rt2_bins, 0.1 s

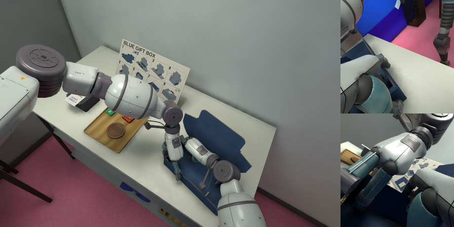R 683 24 40, 20 46 -87, 32 81 50, 38, tips 22 18 143, 22 99 145, 9 54 93. L 600 69 36, -4 21 -98, 43 89 17, 47, tips 22 -50 150, 30 -161 130, 6 -74 157. Camera 264 -98 883, 53 28 -80, 54 -84 7

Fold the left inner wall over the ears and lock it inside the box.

0 128 128 128 128 128 128 205 128 128 128 128 128 128 128 128 128 128 128 128 128 128 128 187 128 125 128 128 128 128 128 128 128
